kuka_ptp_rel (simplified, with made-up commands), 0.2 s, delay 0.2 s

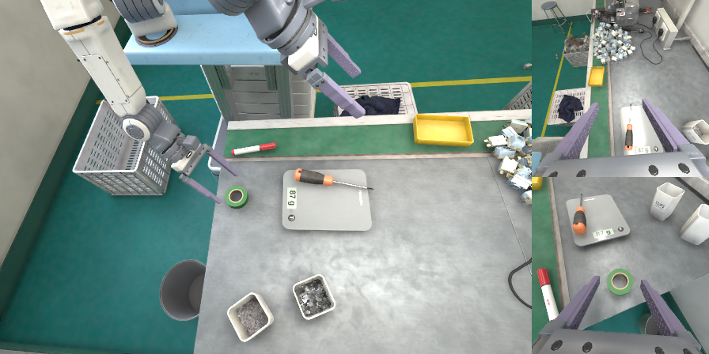R joints -18 45 118 107 32 26, 691 82 66, 22 61 -76, 94 -34 0, 75. L joints 3 6 116 -46 67 -67, 608 361 327, -4 66 -75, 100 7 1, 80. Torso joints 671. Camera 946 307 669, -42 -18 -89, -15 98 -13

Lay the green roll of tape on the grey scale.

R: PTP_REL {A1 -0.03, A2 0.18, A3 -0.10, A4 0.18, A5 0.02, A6 -0.17}
